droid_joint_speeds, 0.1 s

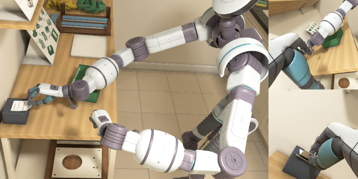R joints 86 4 -80 56 -20 -50 93, 1034 122 105, 71 0 -71, 71 0 71, 0, tips 22 49 151, 29 65 153, 6 67 153. L joints 55 63 -25 90 119 -66 -60, 704 389 201, 17 -39 -91, -38 83 -42, 68, tips 21 2 153, 22 -118 154, 9 -54 93. Torso joints 497. Base. Camera 729 1442 1246, -12 -78 -61, -99 6 11

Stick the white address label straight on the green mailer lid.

[0.11, 0.08, -0.13, 0.18, 0.18, -0.12, -0.01, 1.00, 0.000, 0.000, 0.000, 0.000, 0.000, 0.000, 0.000, 0.000, 0.000, 0.01, -0.01, -0.01, -0.01, -0.01, -0.01, 0.00, 0.43, 0.000, 0.000, 0.000, 0.000, 0.000, 0.000, 0.000, 0.000, 0.000, 0.001, 0.000, 0.000, 0.00]
